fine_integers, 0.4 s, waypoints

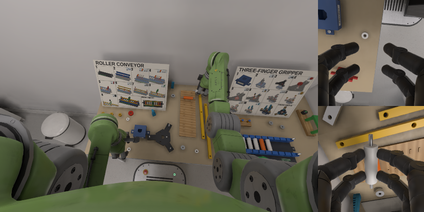R 595 -216 102, 1 5 -100, -97 23 0, 13, tips 19 -14 146, 18 15 146, -18 15 146, -18 -15 146. L 216 180 161, 0 0 -100, -100 -6 0, 33, tips 18 25 146, 18 -25 147, -18 -25 147, -18 25 147. Base. Camera 97 5 810, 47 4 -88, 8 -100 0
59468,-21598,10231,-19301,24276,421,1348,1889,-1431,14611,1842,1517,14599,-1842,1465,14576,-1842,-1489,14583,21610,18019,16096,22832,-21532,-20,3342,1843,2456,14646,1842,-2486,14663,-1842,-2487,14663,-1842,2488,14666,0,0,0

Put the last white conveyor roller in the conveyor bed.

52474,-31736,12028,-14879,26960,1541,13,1882,132,13950,1842,-681,13566,-1842,-626,13604,-1842,604,13622,21580,17946,16121,22894,-21525,14,3327,1843,2441,14588,1842,-2419,14674,-1842,-2420,14674,-1842,2415,14676,-37,-18,-9
